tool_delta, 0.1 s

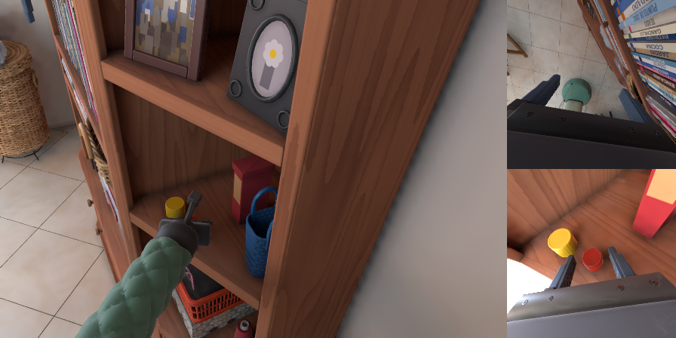R -97 731 652, 4 59 81, 100 0 -6, 61. L -642 413 1100, 0 100 0, 96 0 -27, 110. Camera 754, 5 64 77, 100 -7 0

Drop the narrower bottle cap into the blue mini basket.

R500499502500500500500 L499499499
